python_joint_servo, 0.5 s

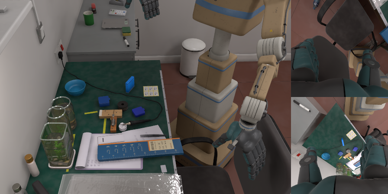R joints -11 142 130 -51 48 117, 344 -357 462, 2 1 -100, -2 100 1, 156, tips 0 -96 181, 43 93 184, 14 93 184, -14 93 184, -43 93 184. L joints 48 30 31 25 -84 77, 630 462 153, 0 0 -100, 0 -100 0, 156, tips 0 97 180, 43 -93 183, 14 -93 183, -14 -93 183, -43 -93 183. Torso joints 662. Camera 1411 664 1075, -56 -51 -65, -68 74 0
right.servo_j([-0.194, 2.487, 2.275, -0.898, 0.835, 2.037])
right.gripper.move(0.156)
right.move_thumb(0.000, -0.096, 0.181)
right.move_index(0.043, 0.093, 0.184)
right.move_middle(0.014, 0.093, 0.184)
right.move_ring(-0.014, 0.093, 0.184)
right.move_little(-0.043, 0.093, 0.184)
left.servo_j([0.842, 0.519, 0.544, 0.445, -1.460, 1.338])
left.gripper.move(0.156)
left.move_thumb(0.000, 0.097, 0.180)
left.move_index(0.043, -0.093, 0.183)
left.move_middle(0.014, -0.093, 0.183)
left.move_ring(-0.014, -0.093, 0.183)
left.move_little(-0.043, -0.093, 0.183)
torso.move(0.662)

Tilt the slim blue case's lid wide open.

right.servo_j([-0.142, 2.323, 2.233, -1.014, 0.928, 2.015])
left.servo_j([0.841, 0.519, 0.548, 0.445, -1.462, 1.339])
